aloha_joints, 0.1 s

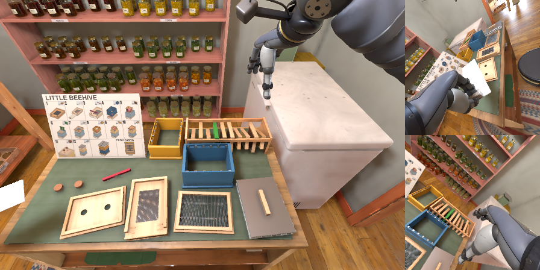R joints 96 49 -66 112 72 -98 58, 527 -195 1293, 0 0 -100, 100 -1 0, 96, tips 15 -12 123, 21 106 124, 4 106 125, -13 107 122, -28 104 102. L joints 67 93 -83 56 143 -86 -105, 351 640 1069, 5 -9 -99, -49 87 -11, 7, tips 14 -36 124, 21 -58 125, 4 -59 125, -12 -53 122, -28 -55 109. Torso joints 817. Base. Camera 131 -9 1530, 69 -8 -72, -12 -99 0
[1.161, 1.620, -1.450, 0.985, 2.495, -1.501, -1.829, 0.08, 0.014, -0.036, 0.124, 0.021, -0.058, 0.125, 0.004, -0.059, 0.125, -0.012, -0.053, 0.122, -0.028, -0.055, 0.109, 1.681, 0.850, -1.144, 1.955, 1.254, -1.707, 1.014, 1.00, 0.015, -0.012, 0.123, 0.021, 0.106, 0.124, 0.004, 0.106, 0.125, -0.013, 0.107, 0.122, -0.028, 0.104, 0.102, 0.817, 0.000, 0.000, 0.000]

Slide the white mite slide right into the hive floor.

[1.161, 1.622, -1.449, 0.988, 2.495, -1.500, -1.829, 0.00, 0.015, -0.043, 0.122, 0.021, -0.053, 0.124, 0.004, -0.055, 0.123, -0.012, -0.054, 0.122, -0.028, -0.056, 0.109, 1.681, 0.852, -1.143, 1.958, 1.254, -1.707, 1.015, 1.00, 0.015, -0.012, 0.123, 0.021, 0.106, 0.124, 0.004, 0.106, 0.125, -0.013, 0.107, 0.122, -0.028, 0.104, 0.102, 0.817, 0.000, 0.000, 0.124]
